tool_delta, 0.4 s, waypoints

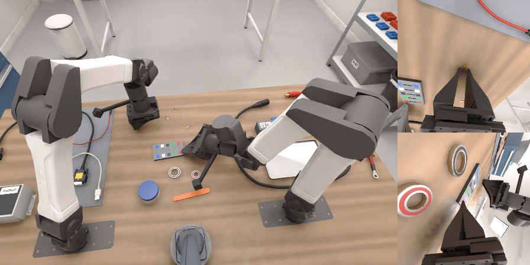R -47 618 366, -73 48 48, -57 -82 -6, 0. L -225 623 474, 2 100 0, -22 0 98, 17. Camera 1455, 0 81 58, 100 0 0

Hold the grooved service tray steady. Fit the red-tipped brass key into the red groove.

R500501500 L501500500500500500487
